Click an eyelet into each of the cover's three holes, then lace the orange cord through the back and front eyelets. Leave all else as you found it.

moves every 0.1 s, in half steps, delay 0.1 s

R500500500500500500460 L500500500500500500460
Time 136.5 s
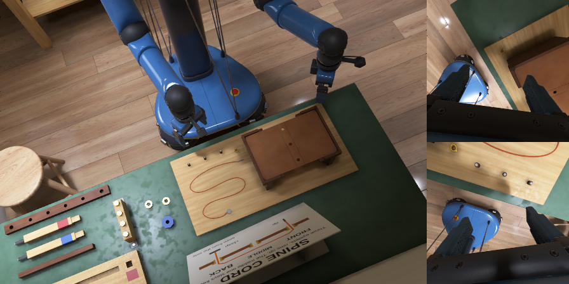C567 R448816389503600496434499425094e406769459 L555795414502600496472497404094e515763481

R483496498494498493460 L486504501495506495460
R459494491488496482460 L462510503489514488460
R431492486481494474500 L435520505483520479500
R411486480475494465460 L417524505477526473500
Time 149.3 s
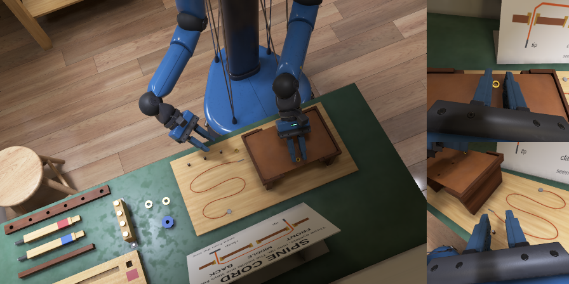C567 R464809374573556460452500412028e453773471 L533807359516559421402500481022e546764482

hold
L500498500
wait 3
L500500500500502500478
hold
hold
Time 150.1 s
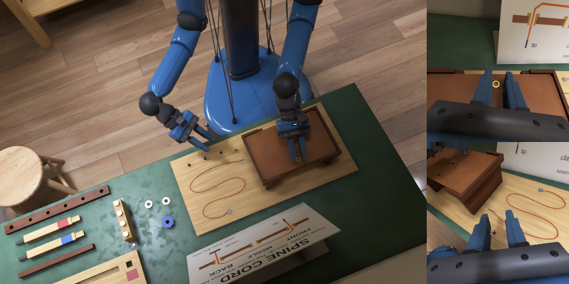C567 R464809374573556460452500412028e453773471 L533807359515559421402500481022e546764482

hold
hold
hold
L500500502
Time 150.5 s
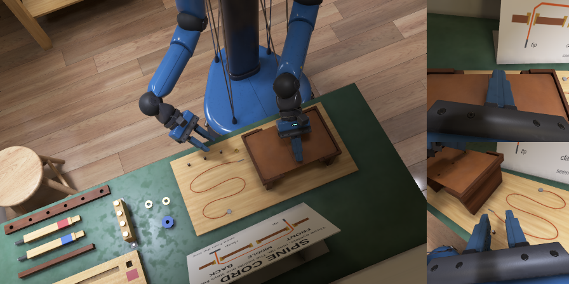C567 R464809374573556460452500412028e453773471 L533807359515559421402500481000e546764482

L500504500
L498508500
L498508500
L500508500
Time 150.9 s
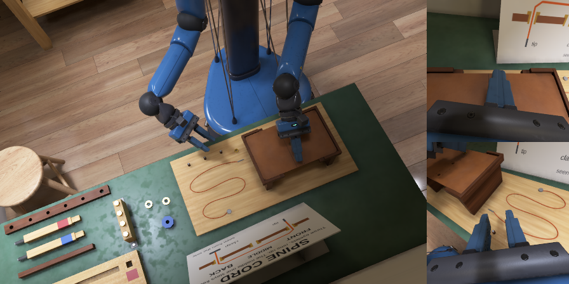C567 R464809374573556460452500412028e453773471 L533808359515559421402500481000e546764482

L500508500
L500512500
L500518500500500500500
L500526500
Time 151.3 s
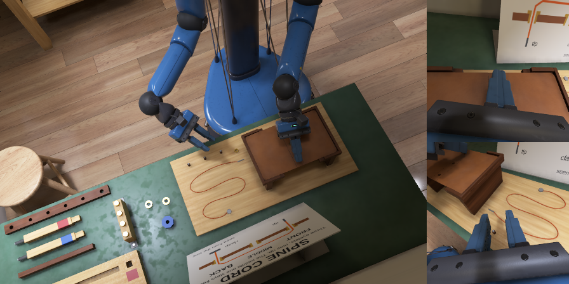C567 R464809375573556460452499412028e453773471 L533809359515558420402500481000e546764481

L500532502
L500534500
hold
hold
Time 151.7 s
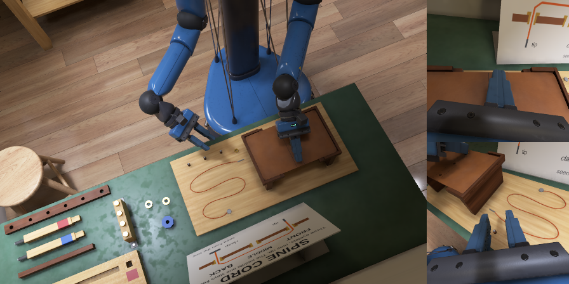C567 R464809375573556460452499412028e453773471 L533809359516556419402500481000e546764481

R514518499502504501500 L500514502506500501528
R530534505505508505500 L500496502
R542546513506512507500 L498482507
R548550519506516509500 L494472516
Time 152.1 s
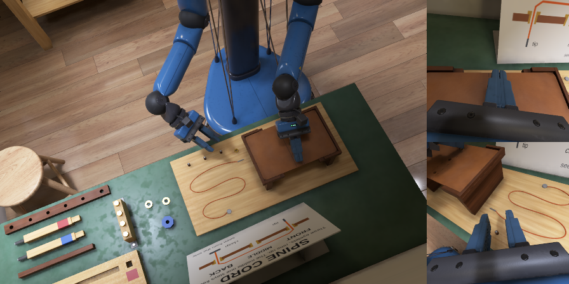C567 R468814375570558458448500414028e454773474 L533808359516558420402501481010e546764482

R549550523506516509500 L487474540498500500500
R544546522504514509500 L480484564496502501500
R535538516504510507500 L473494585492506500500
R523526511503508503500 L469498594487508499500
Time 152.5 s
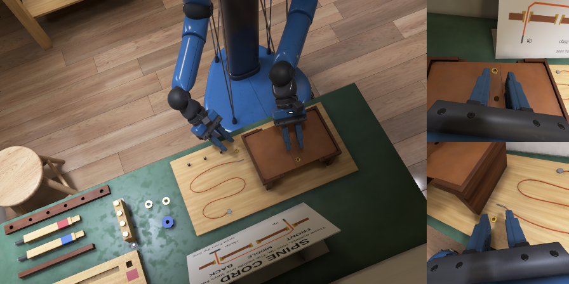C567 R479825380561565454439500421028e457773484 L530804370514557419402500483028e547768490

R511514504 L466500599485508497500
L466502601485508497500
L468510598485508499500
R500498502 L472520591487508499500
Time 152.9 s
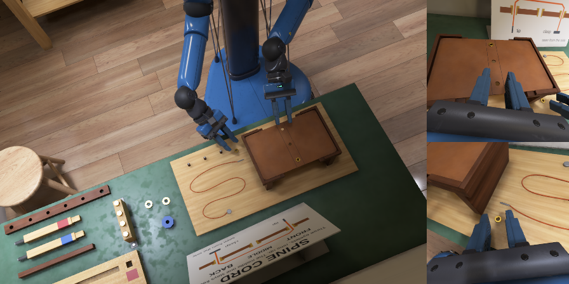C567 R481828381559566453437500422028e457773486 L523804391510548413401500489028e553773511

L480538571489508498500
L489554548489508498500
L498570527489508498500
L505578511490508500500
